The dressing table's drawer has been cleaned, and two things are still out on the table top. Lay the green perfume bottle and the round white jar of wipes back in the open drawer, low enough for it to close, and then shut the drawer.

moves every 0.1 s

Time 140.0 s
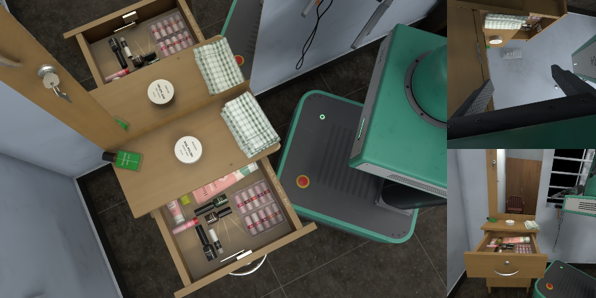C577 R556667351445533423583508444110e610569378

R500500500500500500476
R499501497502499501500
R498502493504497503500
R494504485509493506500
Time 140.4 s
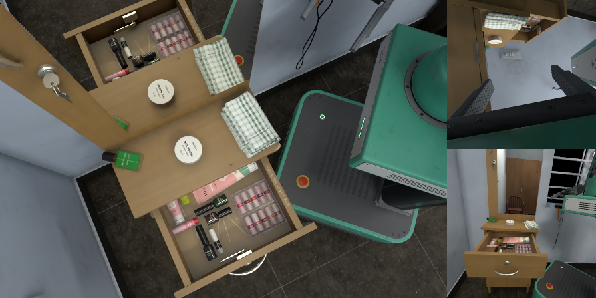C577 R555668349447534423584512447110e610568377

R490507476515489510500
R486510470520486513500
R483511467522484514500
R479512468523483515500
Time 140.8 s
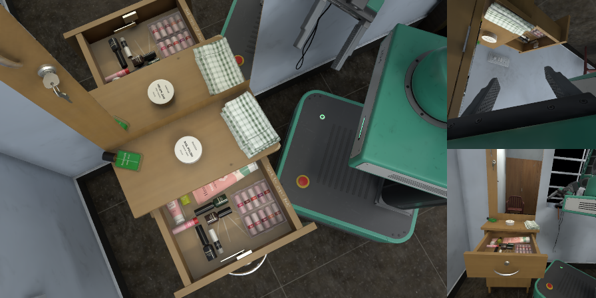C577 R550671338454545423588537469086e601561369

R477512469523483516500
R474512471524483516500
R472511473524483516500
R470511476524483516500
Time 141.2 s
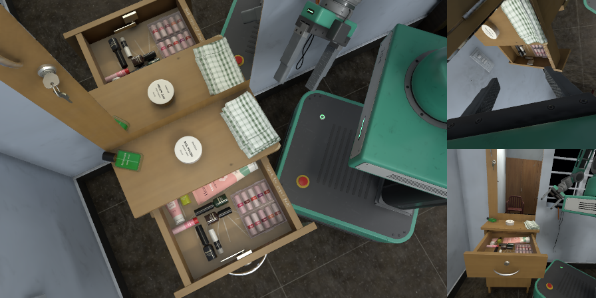C577 R538677324461562432577562512086e590554356

R469512478524484516500
R466512479524484516500
R465512480523483516500
R465512482523483516500
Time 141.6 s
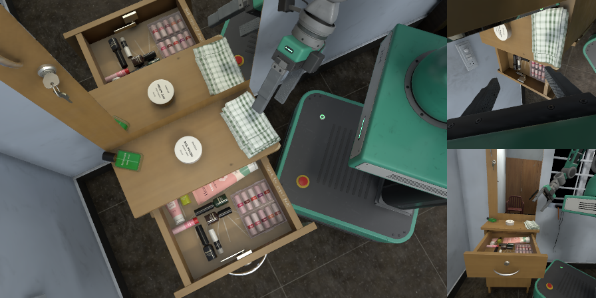C577 R524682315461574445554567551086e583550343

R464512483524484517500
R463513483524484517500
R462513484523483516500
R462514486523483516500
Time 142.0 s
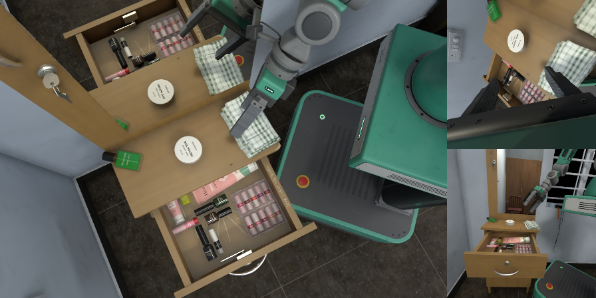C577 R509688308455580461523553582086e576550332

R462515486523484517500
R463517487524484517500
R463519488524483516500
R466520490522484515500
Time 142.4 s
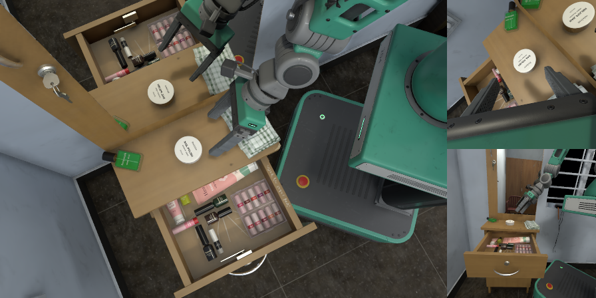C577 R494696303444579475491524597086e566554323

R469521492520486515500
R477519494516489512500
R487515497511492508500
R494508499506496505500
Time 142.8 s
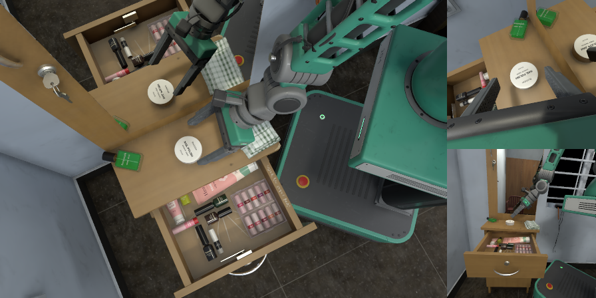C577 R486703301436575482474501597086e557562317

hold
R499501500
hold
hold
hold
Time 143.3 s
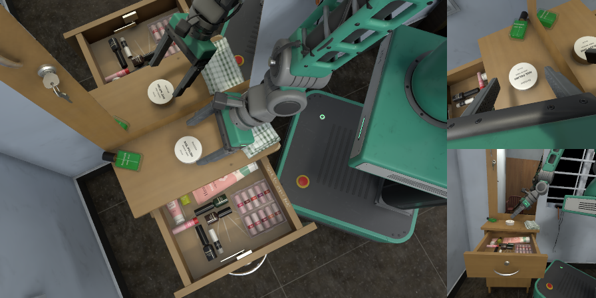C577 R486703301435574483474500597086e556564316

R498504500
R495509499
R491517498
R489522497
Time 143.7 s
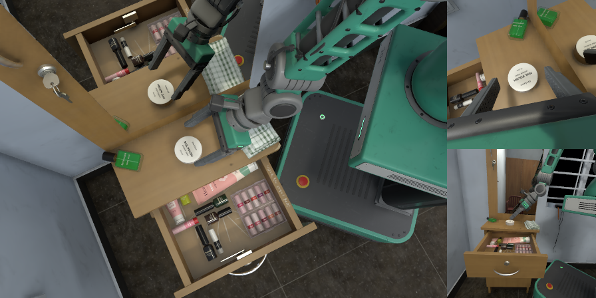C577 R483707300435574483474500597086e552567316

R490524497
R491520498
R494513499
R497507500
